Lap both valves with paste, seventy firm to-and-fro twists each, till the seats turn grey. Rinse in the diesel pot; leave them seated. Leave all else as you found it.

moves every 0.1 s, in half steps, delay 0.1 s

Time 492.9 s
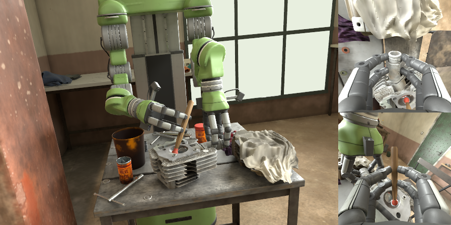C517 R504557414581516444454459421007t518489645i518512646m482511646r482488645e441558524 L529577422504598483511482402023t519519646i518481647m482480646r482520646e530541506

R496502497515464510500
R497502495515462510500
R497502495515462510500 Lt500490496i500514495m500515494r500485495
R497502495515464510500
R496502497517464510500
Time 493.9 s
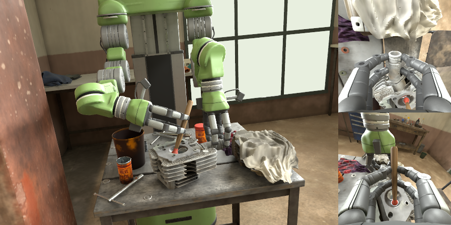C517 R504557413594533491500473404007t518488646i518511646m482511645r482488645e440539496 L528577422504598483511482402023t518520646i518481646m482480646r482520646e530541506

R501506508485536492500
R501506508485538492500
R501506506485538492500
R501506506485536492500 Lt500487495i500517494m500518493r500482493
R501506506485536492500 Li500518493m500519493r500481493
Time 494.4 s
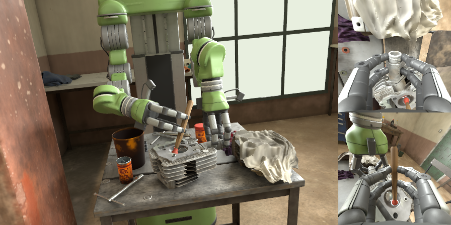C517 R504557414588523459469463412007t518488646i518511646m482511645r482488645e441554518 L528577422504598483511482402023t518520646i518481646m482480646r482520646e530541506

R503506506485538490500
R503506505485538490500
R501506504485538492500
R501506504485538492500
R501506504487532492500
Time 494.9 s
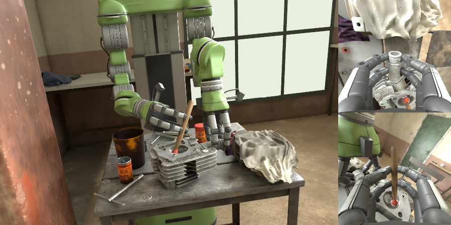C517 R504557414568508428437456436007t518488646i518511646m482511645r482488645e442561534 L528577422504598483511482402023t518520646i518481646m482480646r482520646e530541506

R499504504496506497500e501498508 Le500502498
R496502499507480505500
R494502497513468508500
R494502497515464508500
R494502497515464508500
